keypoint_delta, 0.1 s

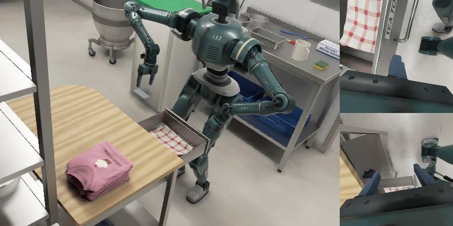R 2 1027 1690, -10 99 -11, 72 15 68, 85. L 351 1158 1442, -45 89 -5, 66 37 65, 0. Base. Camera 1892, 8 58 81, 99 -14 0

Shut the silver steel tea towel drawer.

R500500500 L500504499493497494494496495 B500500500
